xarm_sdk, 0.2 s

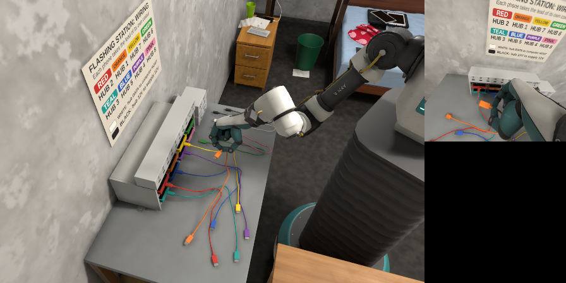R 450 -395 1058, 43 8 -90, 18 -98 0, 0, tips 17 35 107, 20 49 108, 7 45 62, -10 44 55, -22 42 50. Base. Camera 873 -8 1768, -46 -46 -76, -71 71 0
arm.set_servo_cartesian([450.1, -394.8, 1058.0, -179.9, -26.0, 10.2])
arm.set_gripper_position(0)
arm.move_thumb(17.5, 35.1, 107.1)
arm.move_index(19.8, 49.1, 108.3)
arm.move_middle(6.7, 45.0, 61.8)
arm.move_ring(-10.0, 43.7, 55.3)
arm.move_little(-22.0, 41.9, 50.4)
base.move(0.0, 0.0, 0.0)

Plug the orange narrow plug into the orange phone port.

arm.set_servo_cartesian([450.3, -394.9, 1076.7, -180.0, -26.0, 10.2])
arm.move_thumb(18.4, 46.2, 101.1)
arm.move_index(21.4, 39.1, 100.4)
arm.move_middle(6.6, 45.2, 62.6)
arm.move_ring(-10.2, 43.4, 55.7)
arm.move_little(-21.6, 41.9, 50.5)
